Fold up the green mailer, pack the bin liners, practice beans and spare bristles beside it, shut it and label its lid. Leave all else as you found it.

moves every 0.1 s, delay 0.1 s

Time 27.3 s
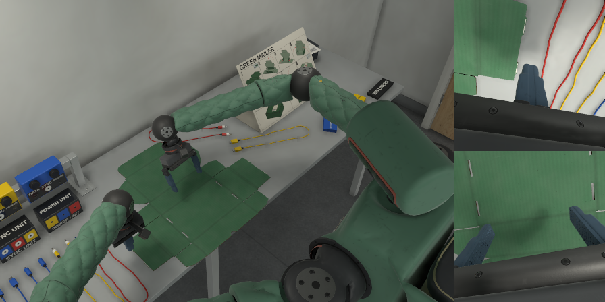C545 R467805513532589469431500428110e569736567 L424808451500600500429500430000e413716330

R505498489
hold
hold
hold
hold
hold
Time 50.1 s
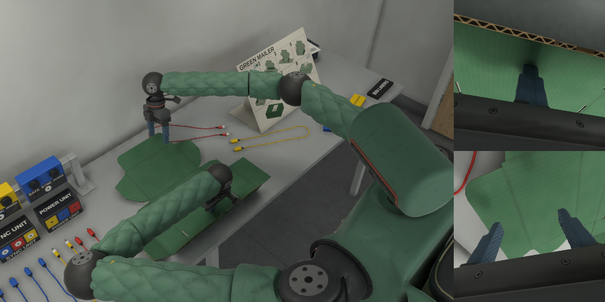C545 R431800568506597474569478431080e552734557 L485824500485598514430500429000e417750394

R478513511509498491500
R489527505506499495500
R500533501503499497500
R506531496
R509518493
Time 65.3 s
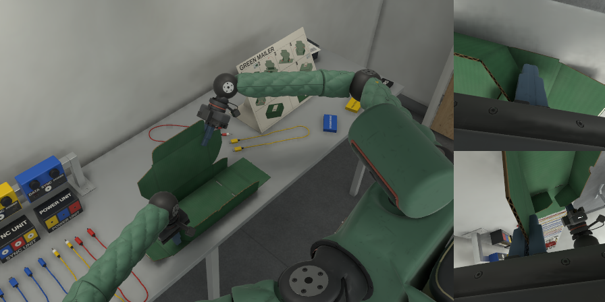C545 R478779537462575446569484429002e624747580 L459821470512599509429515431000e412744347

L524502537497500493500e499510550
L531501527495500494500
L525499515496501496500
L513498507498501498500
L495491510500500500500
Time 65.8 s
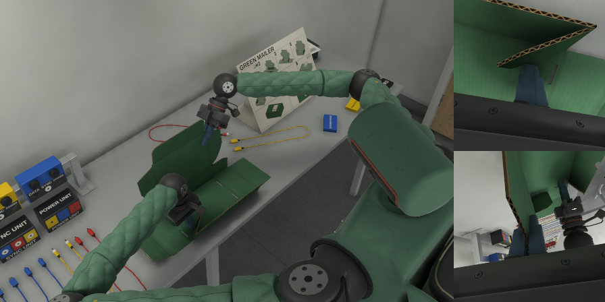C545 R477779537462575446569484430002e624747580 L470822482522598502430517431000e412747365

L483483515503499501500
L484472509507499503500
L490465497510499505500
L494459491512499506500e497483474
L496462490511499505500e498484476
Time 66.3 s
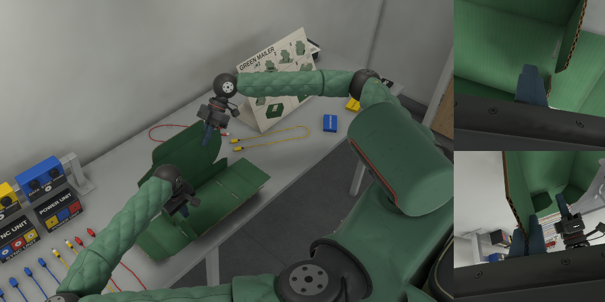C545 R478779537462575446569484429002e624747580 L464807485515598516430522432000e411741359

L498476494507499503500
hold
hold
L501500500
L501499499
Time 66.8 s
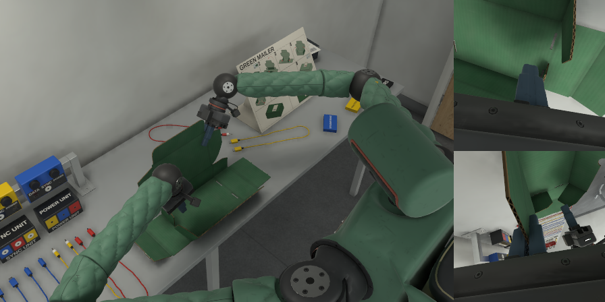C545 R477779537463575446569484429002e624747580 L463801483513597522430524433000e411738354

hold
L501498499
L502498499
hold
hold
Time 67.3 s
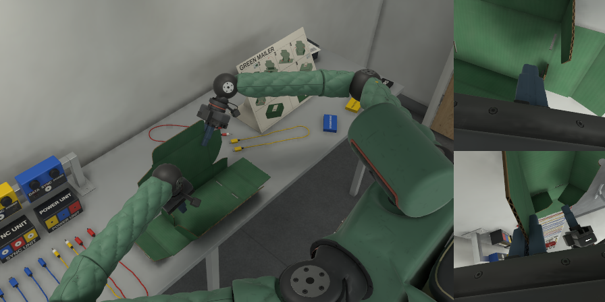C545 R478779537462575446569484429002e624747580 L463801483513597522430524433000e411738354

hold
R502507496 L497499491499493496540
L493499482497486492540
R502507496 L492499478497484491540
L492499479497484491540
L492500479497483491540
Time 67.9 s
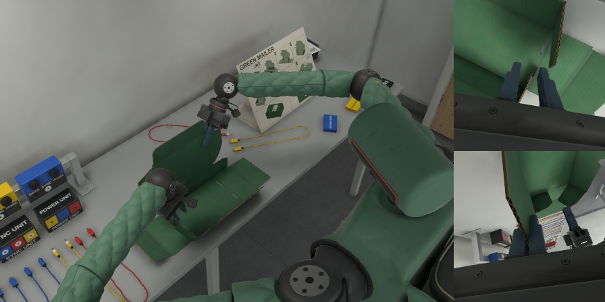C545 R478779537462576447569485429002e624747580 L460801476519596522447528420047e412739343

L492500479497483491535
L492499480497484491500
L492499480497484490500e505498477
L492499480497484490500e505497477
L492499480497484491500
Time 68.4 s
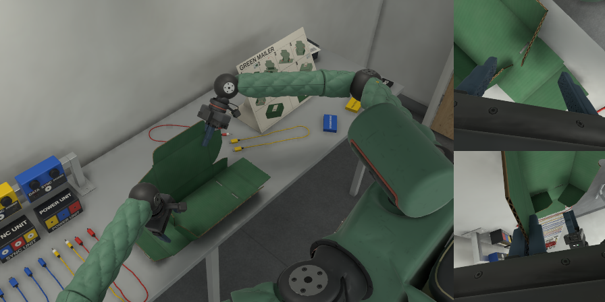C545 R478779537462575447569485429002e624747580 L455801464530592524483530406089e415738328

L492499480497484491500
L492498481497484491500
L492499480497483491500
L493499480497484491500
L492499480497484490500
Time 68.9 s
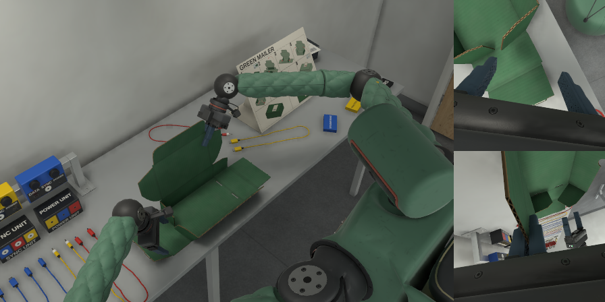C545 R478779537462575447569485429002e624747580 L451801454536589529514525404089e419736312

L492499481497484491500
L492499481496483491500
L492498481496484491500
L492498482497484491500
L491499480497483491500
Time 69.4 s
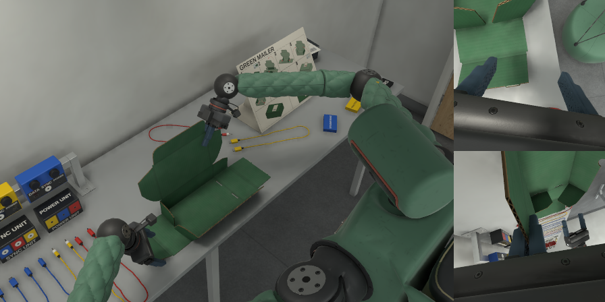C545 R478779537462575447569485429002e624747580 L446801444542584535546514412089e425733298

L492500481497484491500
L492503482498485491500
L494519486500488490500
L497537491503492491500e502506499
L502545499505497492500
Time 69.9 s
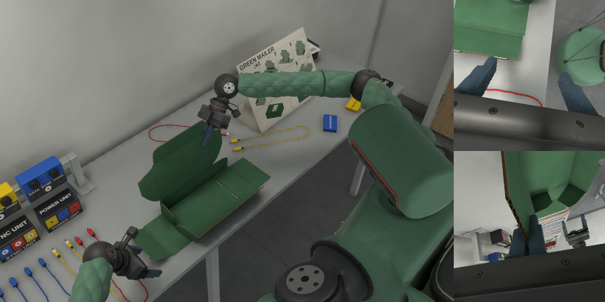C545 R478779537462575447569485429002e624747580 L441810434547576546570500428089e430732289

L507542506505499494500
L518527517503500497500
L528508526503500499500
R502507497 L529492528504501499500
L525484524507503498500
